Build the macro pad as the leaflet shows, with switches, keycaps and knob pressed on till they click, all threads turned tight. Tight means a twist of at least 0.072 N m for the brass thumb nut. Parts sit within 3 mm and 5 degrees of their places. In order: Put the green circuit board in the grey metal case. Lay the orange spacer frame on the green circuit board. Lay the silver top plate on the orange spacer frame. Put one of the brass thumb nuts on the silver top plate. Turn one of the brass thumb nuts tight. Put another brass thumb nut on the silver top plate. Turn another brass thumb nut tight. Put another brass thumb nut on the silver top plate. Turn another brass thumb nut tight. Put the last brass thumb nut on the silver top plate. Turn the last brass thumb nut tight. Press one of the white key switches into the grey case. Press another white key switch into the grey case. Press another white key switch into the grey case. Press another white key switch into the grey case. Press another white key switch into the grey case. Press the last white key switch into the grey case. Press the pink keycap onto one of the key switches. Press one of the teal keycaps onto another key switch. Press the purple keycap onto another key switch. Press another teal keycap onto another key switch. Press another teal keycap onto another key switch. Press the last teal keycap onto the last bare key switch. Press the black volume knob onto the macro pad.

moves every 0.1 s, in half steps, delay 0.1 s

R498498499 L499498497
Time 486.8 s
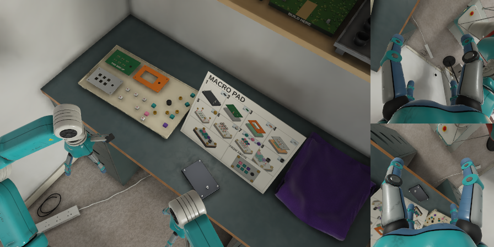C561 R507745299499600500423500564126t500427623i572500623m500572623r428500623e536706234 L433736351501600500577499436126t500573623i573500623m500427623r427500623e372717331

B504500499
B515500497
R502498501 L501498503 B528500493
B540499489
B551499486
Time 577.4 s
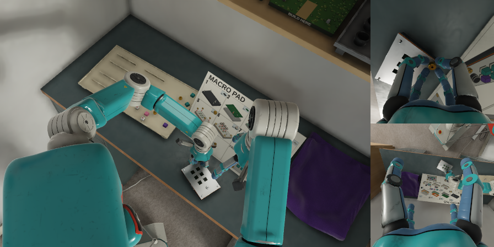C561 R539672316499600500475500597126t500427623i572500623m500572623r428500623e524650254 L526801375501600499452501588019t500516623i517500623m500484623r484500623e464735412

Lt500495500i495500500m500505500r505500500
L500496500500508500500t500500499i495500500m500505500r503500500
L500498500500550500500t500497498i495500498m500504498r504500498
L500498500500594500500t500493496i490500494m500509494r510500494
L500498500500616500500t500489494i485500490m500514491r515500491
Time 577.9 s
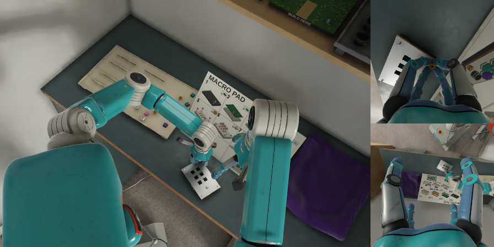C561 R539672316499600500475500597126t500427623i572500623m500572623r428500623e524650254 L526801375501600499466501594012t500513623i513500624m500488624r487500624e465734413

L500496500500622500500
L500496500499624502500
L500496500499622502500i486500492
L500496500500622500500
L498496499500620500500
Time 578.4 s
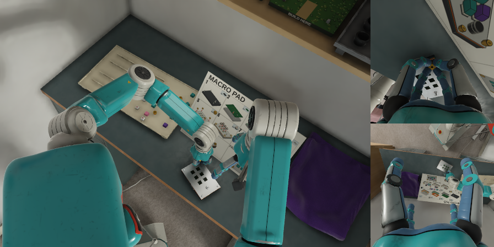C561 R539672316499600500475500597126t500427623i572500623m500572623r428500623e524650254 L526801375499600499568501573010t500511622i512500623m500488623r489500623e468727415

L498496499499620502500
L498496499499622502500
L498496499497624501500
L498496499497622501500
L498496499500622500500
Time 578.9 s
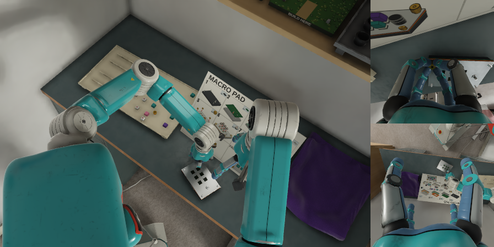C561 R539672316499600500475500597126t500427623i572500623m500572623r428500623e524650254 L526801375499600500596501471010t500511622i512500623m500488623r489500623e471722415

L498496499500622500500
L498496499499622502500
L498496499499622502500
L498496499500622500500e513476500
L498496499498622499500
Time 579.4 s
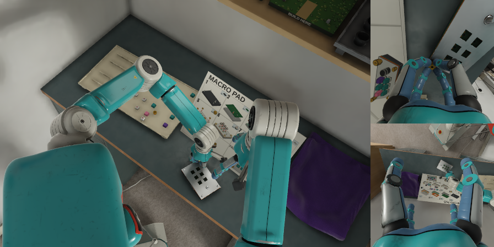C561 R539672316499600500475500597126t500427623i572500623m500572623r428500623e524650254 L526801375499600501515501401010t500511622i512500623m500488623r489500623e474717415

L498496499499622502500
L498496499499622502500
L498496499499622502500
L498496499500620500500
L498496499500622500500
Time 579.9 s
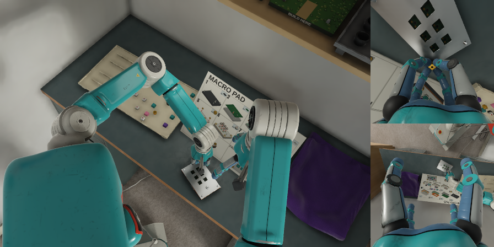C561 R539672316499600500475500597126t500427623i572500623m500572623r428500623e524650254 L526801375500600501417501444010t500511622i512500623m500488623r489500623e477712415

L498496499499622502500t500493497i489500495m500511495r510500495
L498496499499622502500t500498499i496500498m500504498r504500498
L498496499499606502500t500501500i501500500m500499500r499500500
L498496499500522500500t500502500i502500500m500498500r498500500
L498496499501432498500t500503500i503500500m500497500r497500500
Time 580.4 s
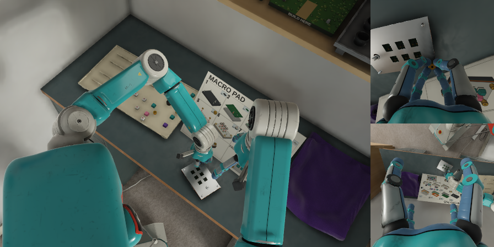C561 R539672316499600500475500597126t500427623i572500623m500572623r428500623e524650254 L526801375501600500412500548013t500513623i513500623m500487623r487500623e479708415

L498498499501388498500
L498498499500378500500
L500498500500378500500t500501500i502500500m500498500r498500500e496510501
L500498500501378498500t500501500
L500496500501380498500t500501500
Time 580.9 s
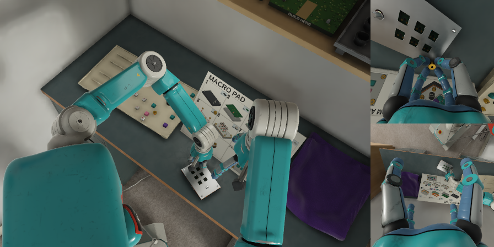C561 R539672316499600500475500597126t500427623i572500623m500572623r428500623e524650254 L526801375500600500408500460018t500515623i515500623m500484623r485500623e477711415

L498496499501380498500t500501500i501500500m500499500r499500500
L498498499501378498500t500501500
L498498499500378500500
L497498501500378500500
L497498501502378501500
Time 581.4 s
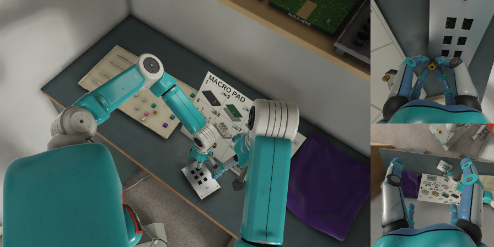C561 R539672316499600500475500597126t500427623i572500623m500572623r428500623e524650254 L526801375499600500507500400020t500517623i517500623m500483623r483500623e474717416

L500496500503380499500
L499496497501378498500
L499496497501378498500
L498498499501378498500e492514499
L498498499501378498500
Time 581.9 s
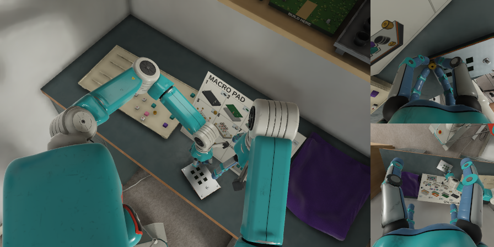C561 R539672316499600500475500597126t500427623i572500623m500572623r428500623e524650254 L526801375499600500588501452021t500517623i517500623m500483623r483500623e472721416

L500498500501378498500
L500498500500378500500
L498496499500380500500
L498496499503378499500
L498498499503378499500
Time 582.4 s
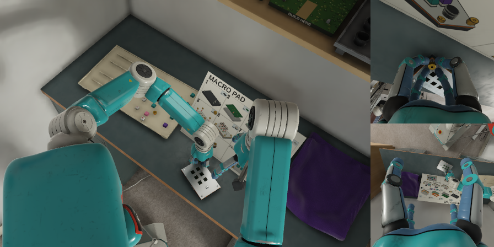C561 R539672316499600500475500597126t500427623i572500623m500572623r428500623e524650254 L526801375500600499581501559021t500517623i517500623m500483623r483500623e469726415

L500498500501378498500
L498498499500378500500
L498498499500378500500
L499498497501388498500
L500496500501428498500e495510496
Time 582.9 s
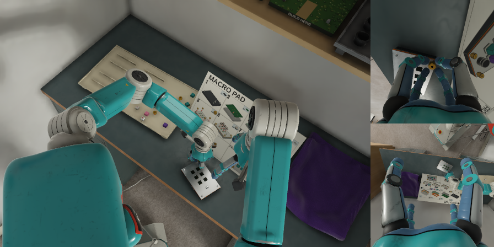C561 R539672316499600500475500597126t500427623i572500623m500572623r428500623e524650254 L526801375500600499482501598021t500517623i517500623m500483623r483500623e465733413

L498496499500472500500
hold
hold
Lt500496500i496500500m500504500r504500500
L500498500t500495500i495500500m500505500r505500500
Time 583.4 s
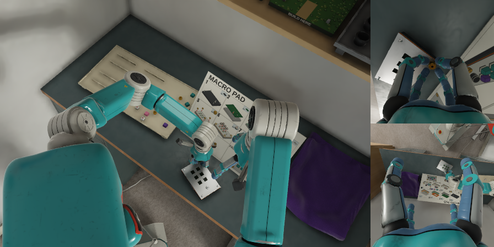C561 R539672316499600500475500597126t500427623i572500623m500572623r428500623e524650254 L526801375501600499452501587020t500517623i517500623m500483623r483500623e464735413

Lt500495500i495500500r505500500
Lt500495500i495500500m500505500r505500500
L501496498t500501500i499500500m500505500r505500500
Lt500497498i496500498m500504498r504500498
Lt500493496i490500494m500509495r509500495
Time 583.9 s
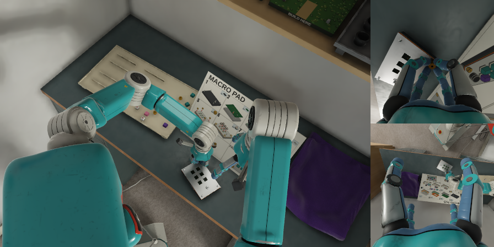C561 R539672316499600500475500597126t500427623i572500623m500572623r428500623e524650254 L526801375501600499452501588012t500514624i514500624m500488624r488500624e464734413

Lt500489494i485500491m500512492r512500492
Lt500492496i488500494m500509495r509500495
hold
L500496500500508500500
L500496500500550500500
L500496500500596500500
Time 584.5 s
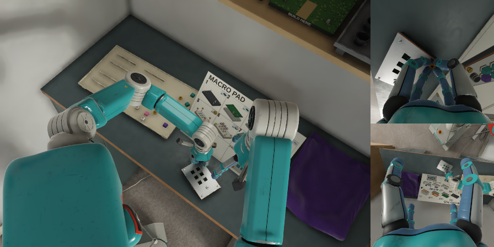C561 R539672316499600500475500597126t500427623i572500623m500572623r428500623e524650254 L526801375500600499454501589010t500512623i513500623m500489623r489500623e465734413

L500496500500618500500t500491495i487501493m500510494r511501494
L500496500500620500500i487501493m500511494r511501494
L500496500499622502500t500492496i488501494m500510495r510501495
L498496499499622502500i489501494m501509495r509501495
L500496500498622499500t500493497i489501494r509501495
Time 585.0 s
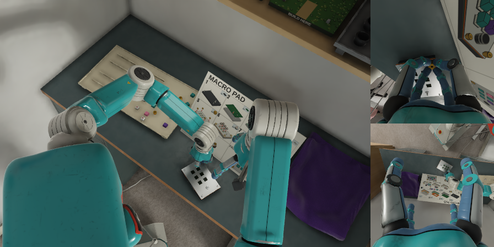C561 R539672316499600500475500597126t500427623i572500623m500572623r428500623e524650254 L526801375500600499550501587010t500512623i512500623m500489623r489500623e468728414

L498496499498622499500i489501495m501509495r509501495
L498496499500622500500i488501494m501511494r510501494
L498496499499622502500i489501495m501510495r509501495
L498496499499622502500
L500496500500622500500
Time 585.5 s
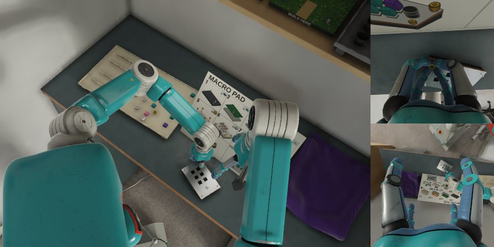C561 R539672316499600500475500597126t500427623i572500623m500572623r428500623e524650254 L526801375499600500600501493010t500512623i512500623m500488623r489500623e471723415

L498496499500622500500
L498496499499622502500
L498496499499622502500
L498498499497622501500i489501494m501510495r510501495
L498496499497622501500
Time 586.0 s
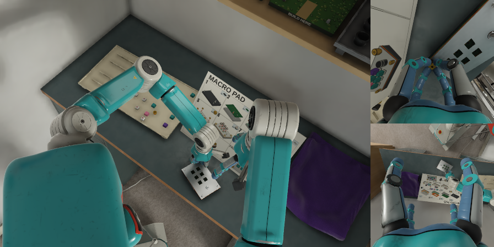C561 R539672316499600500475500597126t500427623i572500623m500572623r428500623e524650254 L526801375499600501536501407010t500512623i512500623m500488623r488500623e474718415

L498496499500622500500e513480498
L498496499500620500500t500491495i487501493m501512494r512501494
L498496499499622502500t500493496i490501495m501510495r510501495
L498496499499622502500i490501495m501510495r510501495
L498496499500622500500i489501494m501511494r510501494
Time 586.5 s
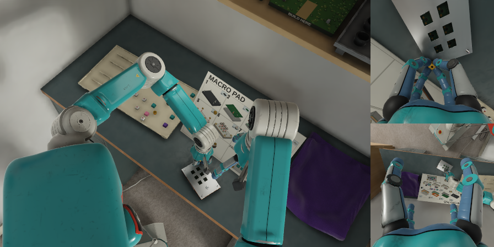C561 R539672316499600500475500597126t500427623i572500623m500572623r428500623e524650254 L526801375500600501432501426010t500511623i512500623m500488623r489500623e477713415

L498498499500622500500i490501495m501510495r510501495
L498496499499622502500t500495497i492501496m500508496r508501496
L498496499499622502500t500498499i497500499m500503499r503500499
L498498499499606502500t500501500i501500500m500499500r499500500
L498496499500522500500t500502500i502500500m500498500r498500500
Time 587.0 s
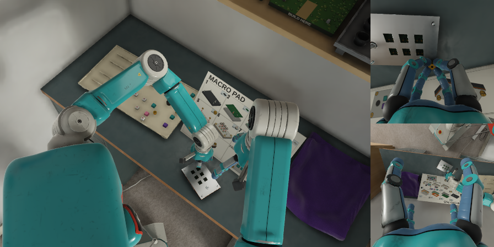C561 R539672316499600500475500597126t500427623i572500623m500572623r428500623e524650254 L526801375501600500404501530011t500512623i512500623m500488623r488500623e479709415

L498498499500432500500t500503500i503500500m500497500r497500500
L498498499501388498500t500503500i503500500m500497500r497500500e496510501
L498498499501380498500
L498496499501378498500i502500500
L498498499500378500500m500499500r499500500
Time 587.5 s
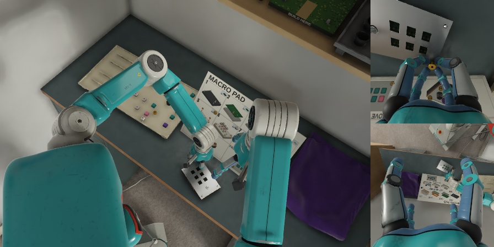C561 R539672316499600500475500597126t500427623i572500623m500572623r428500623e524650254 L526801375501600500402501482018t500516623i516500623m500484623r484500623e478710415

L500496500500378500500t500501500m500499500r499500500
L500496500501378498500
L498498499503378499500
L498498499500378500500
L500496500501380498500
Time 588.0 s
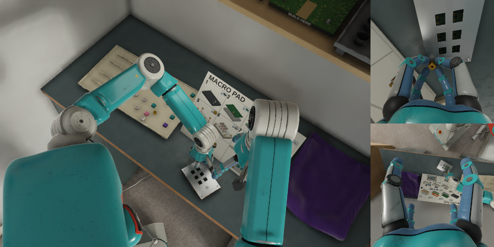C561 R539672316499600500475500597126t500427623i572500623m500572623r428500623e524650254 L526801375499600501474501403020t500517623i517500623m500483623r483500623e475715415

L498498499501380498500e494512500
L499498497501378498500
L498498499500376500500
L498498499500378500500
L500496500503380499500
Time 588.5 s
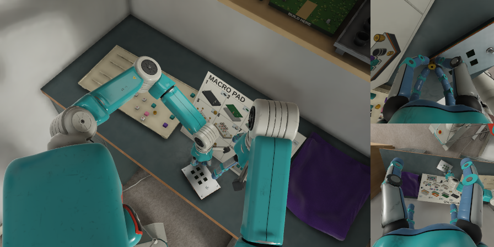C561 R539672316499600500475500597126t500427623i572500623m500572623r428500623e524650254 L526801375499600500576501435021t500517623i517500623m500483623r483500623e473719415

L500496500503378499500
L498498499501378498500
L498498499501378498500
L498496499500378500500
L500496500500378500500
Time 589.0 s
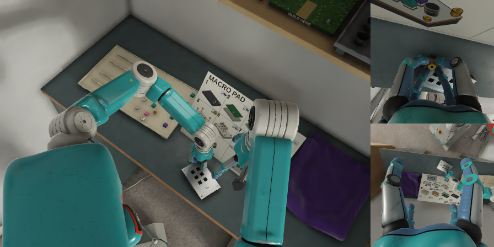C561 R539672316499600500475500597126t500427623i572500623m500572623r428500623e524650254 L526801375500600499587501549021t500517623i517500623m500483623r483500623e469726415

L500498500501378498500
L499498497503380499500e491520495
L498498499502380501500
L500496500501378498500
L498498499501386498500
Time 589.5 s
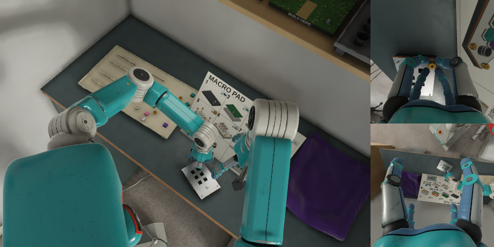C561 R539672316499600500475500597126t500427623i572500623m500572623r428500623e524650254 L526801375500600499505501600021t500517623i517500623m500483623r483500623e467731414

L498498499500428500500
L500498500500474500500
hold
L498496499500500500500
hold
Lt500496500i495500500m500504500r505500500
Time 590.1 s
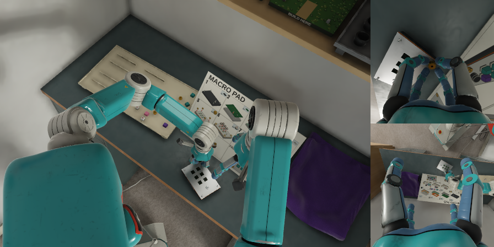C561 R539672316499600500475500597126t500427623i572500623m500572623r428500623e524650254 L526801375500600499452501588021t500517623i517500623m500483623r483500623e465735412

Lt500495500m500505500
L499498497t500495500i494500500m500505500r505500500
Lt500495500i494500500m500505500r506500500
Lt500501500i499500499m500506500r504500500
Lt500498499i495500498m500503499r504500498
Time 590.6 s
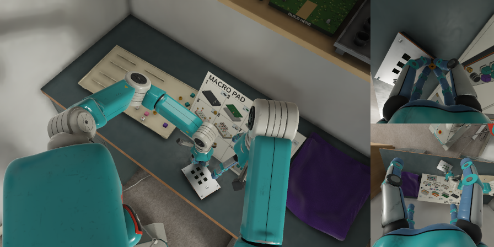C561 R539672316499600500475500597126t500427623i572500623m500572623r428500623e524650254 L526801375500600500452501588012t500513624i513500625m500488624r487500624e465735412

Lt500493496i490500494m500508495r509500494
Lt500490495i487500493m500510493r512500493
Lr511500494
Lt500492496m500509495
L498496499500508500500
L498496499500550500500
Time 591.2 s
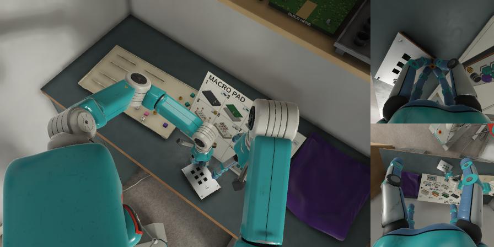C561 R539672316499600500475500597126t500427623i572500623m500572623r428500623e524650254 L526801375500600499453501588010t500513623i512500623m500489623r488500623e465735412

L500496500500594500500
L500496500500616500500
L500496500500622500500
L500496500497622501500t500492496i487501494m500510495r512501494
L500496500497622501500t500491495i487501493m500511494r512501493
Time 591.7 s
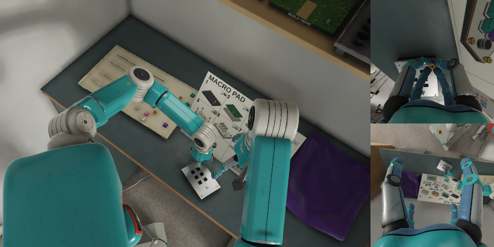C561 R539672316499600500475500597126t500427623i572500623m500572623r428500623e524650254 L526801375500600499540500591010t500512623i512500623m500489623r489500623e467730414

L500496500500620500500t500490495i485501492m500512493r514501492
L498496499500622500500i484501491m500514492r514501492
L498496499500622500500i486501492m500513493r512501493
L500496500500622500500t500493497i488501494m500510495r510501495
L500496500499620502500t500492496i487501493m500512494r512501494e516474501
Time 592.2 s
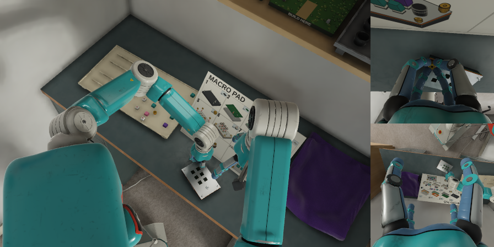C561 R539672316499600500475500597126t500427623i572500623m500572623r428500623e524650254 L526801375500600500600500504010t500512623i512500623m500489623r489500623e470724415

L501496498499622502500t500493496i488501494m500510494r511501494
L499496497499622502500i488501494r511501494
L498496499497622501500i488501494r511501494
L498496499497620501500t500492496i487501493m500512493r512501493
L499496497500622500500i488501494m500511495r512501494
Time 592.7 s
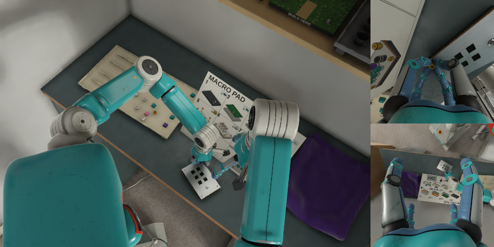C561 R539672316499600500475500597126t500427623i572500623m500572623r428500623e524650254 L526801375499600500547501412010t500512623i512500623m500489623r489500623e474718415

L499496497500622500500i486501493m500513494r513501493
L498496499499622502500i487501494m500511495r512501494
L498496499499622502500i486501493m500513493r513501493
L498498499499622502500t500491495i485501492m500515492r515501492
L496498499497620501500t500492496i486501493m500513493r513501493
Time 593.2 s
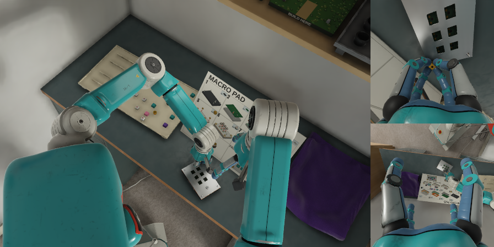C561 R539672316499600500475500597126t500427623i572500623m500572623r428500623e524650254 L526801375500600501441501420010t500512623i512500624m500488623r488500623e476714415

L496496499497620501500t500491495i485501492m500514492r515501492
L496496499500622500500t500492496i487501493m500513493r513501493
L498498499500622500500t500493497i489501495m500511495r511501495e512482495
L498498499499622502500t500498499i496500498m500504498r504500498
L498496499499606502500t500501500i501500500m500499500r499500500
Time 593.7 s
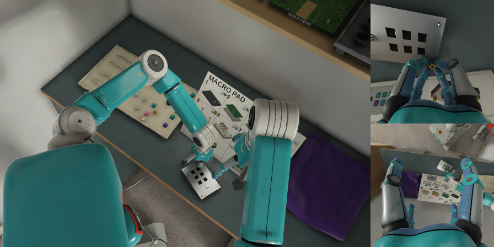C561 R539672316499600500475500597126t500427623i572500623m500572623r428500623e524650254 L526801375501600500402501518010t500512623i512500624m500489623r488500623e478710415

L498498499500522500500t500502500i502500500m500498500r498500500
L498498499501434498500t500503500i503500500m500497500r497500500
L498498499501388498500t500503500i504500500m500496500r497500500
L498496499500378500500
L498496499500378500500i503500500r498500500
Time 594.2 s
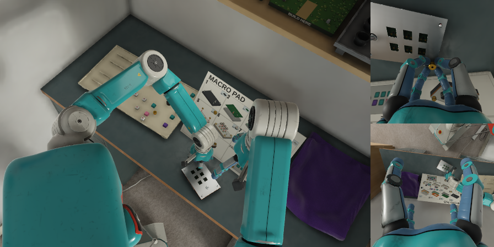C561 R539672316499600500475500597126t500427623i572500623m500572623r428500623e524650254 L526801374501600500402501482019t500516623i516500624m500484623r484500624e478711415

L500498500503378499500
L500498500503378499500e496512499
L498498499501380498500
L498496499501378498500t500501500
L498496499500378500500
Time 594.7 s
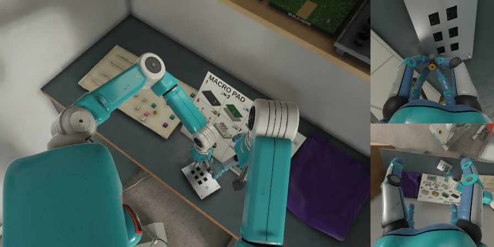C561 R539672316499600500475500597126t500427623i572500623m500572623r428500623e524650253 L526801375500600501474501404020t500517623i518500624m500483623r483500624e476715415

L500496500501378498500
L500498500501380498500
L498498499501378498500
L498498499501378498500
L499496497501378498500e494514500
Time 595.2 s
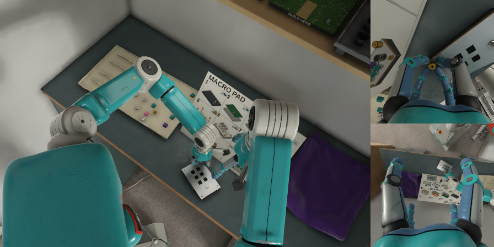C561 R539672316499600500475500597126t500427623i572500623m500572623r428500623e524650253 L526801375499600500567501426021t500517623i518500624m500483623r483500624e473719415

L498498499500378500500
L500498500500378500500
L498498499501378498500
L498496499503378499500
L498496499501378498500
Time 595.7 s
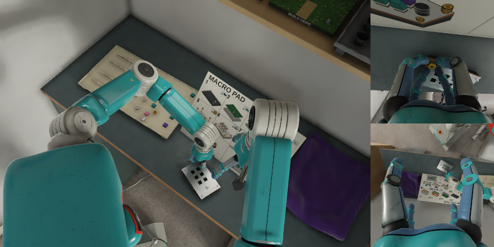C561 R539672316499600500475500597126t500427623i572500623m500572623r428500623e524650254 L526801375500600499596501529021t500517623i518500624m500483623r483500624e471724415

L500498500500380500500
L500498500500378500500
L499498497501378498500
L498498499503378499500
L498496499500378500500e490520493
